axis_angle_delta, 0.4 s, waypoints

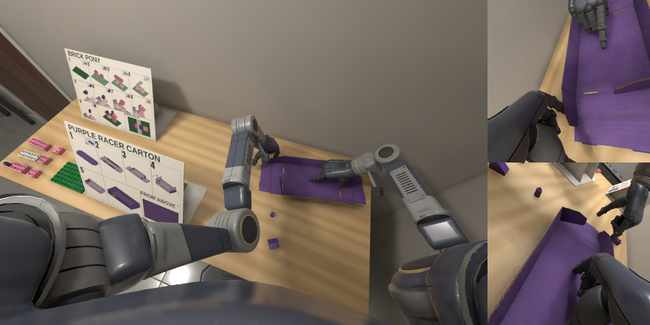R 443 -290 791, 1 0 -100, 14 99 0, 71, tips 14 -12 123, 12 104 124, 6 43 73, -10 40 65, -21 39 58. L 515 -43 815, -7 12 -99, -49 86 14, 58, tips 15 3 124, 15 -97 125, 6 -44 74, -10 -40 66, -22 -39 60. Base. Camera 100 6 1478, 51 5 -86, 9 -100 0

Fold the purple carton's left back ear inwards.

right position: -0.3 -0.1 -1.1; rotation: -0.28 0.83 0.48 0.9; gripper: 5.6; thumb: 0.1 0.4 0.1; index: 0.3 -0.3 0.1; middle: 0.0 0.0 -0.1; ring: 0.0 0.0 0.0; little: 0.1 0.0 -0.1
left position: -4.9 -2.9 -0.4; rotation: 0.00 0.01 -1.00 2.0; gripper: 5.7; thumb: 0.1 0.0 0.0; index: 0.0 0.1 0.1; middle: 0.0 0.0 0.0; ring: 0.0 0.0 -0.1; little: 0.1 0.0 0.0
base: 0.0 0.0 0.0
